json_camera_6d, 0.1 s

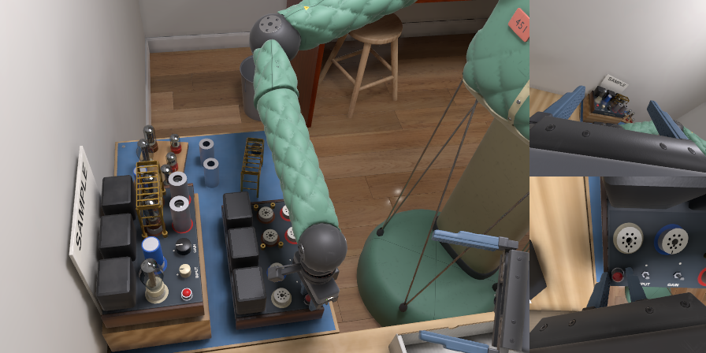R 98 260 1068, -4 63 78, -40 -72 56, 29. L 208 132 601, -96 -16 22, 21 -95 25, 110. Base. Camera 1061, 4 -62 -78
{"right": {"position": [0.098, 0.260, 1.068], "rotation": [-0.915, 0.291, -0.279, -0.402, -0.722, 0.563], "gripper": 0.029}, "left": {"position": [0.208, 0.132, 0.601], "rotation": [-0.170, -0.286, -0.943, 0.214, -0.945, 0.248], "gripper": 0.110}, "base": [0.000, 0.000, 0.000]}

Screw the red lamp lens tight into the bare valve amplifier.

{"right": {"position": [0.097, 0.260, 1.067], "rotation": [-0.622, 0.595, -0.509, -0.782, -0.503, 0.368], "gripper": 0.029}, "left": {"position": [0.208, 0.132, 0.600], "rotation": [-0.171, -0.286, -0.943, 0.213, -0.945, 0.248], "gripper": 0.110}, "base": [0.000, 0.000, 0.000]}
